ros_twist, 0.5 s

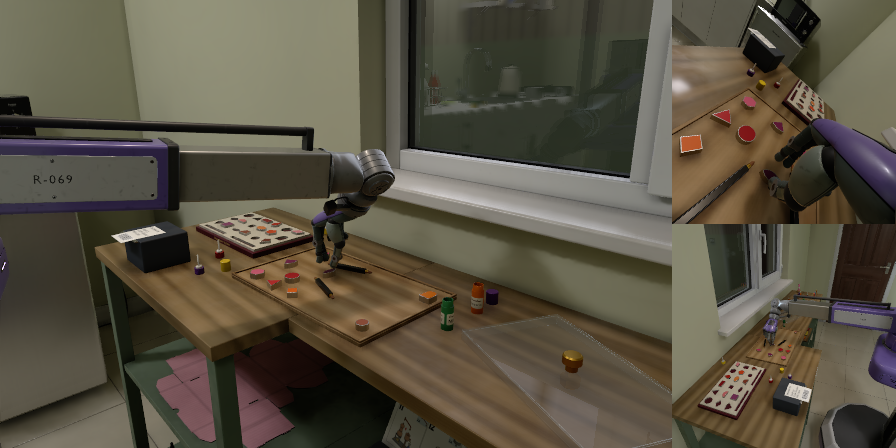R 708 133 47, -1 5 -100, -25 97 5, 21, tips 16 30 122, 23 66 123, 7 66 123, -9 31 78, -19 32 71. Base. Camera 307 -787 429, 40 87 -29, 90 -43 -3

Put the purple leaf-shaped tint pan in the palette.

twist: {linear: {x: -0.001, y: -0.002, z: -0.040}, angular: {x: -0.02, y: 0.00, z: -0.02}}
gripper: {position: 0.011}
thumb: {thumb_x: -0.002, thumb_y: 0.012, thumb_z: 0.000}
index: {index_x: 0.000, index_y: -0.016, index_z: -0.002}
middle: {middle_x: 0.000, middle_y: -0.012, middle_z: 0.000}
ring: {ring_x: 0.000, ring_y: 0.000, ring_z: 0.000}
little: {little_x: 0.000, little_y: 0.000, little_z: 0.000}
cmd_vel: {linear: {x: 0.000, y: 0.000}, angular: {z: 0.000}}
